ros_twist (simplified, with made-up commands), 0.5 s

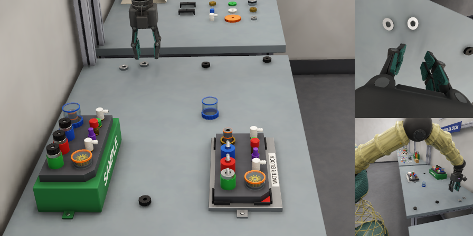R 766 -630 944, 0 1 -100, -89 45 1, 48. Camera 1275 919 1684, -31 -80 -52, -92 39 -5

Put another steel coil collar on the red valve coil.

twist: {linear: {x: -0.012, y: -0.136, z: -0.038}, angular: {x: 0.00, y: 0.00, z: 0.00}}
gripper: {position: 0.048}
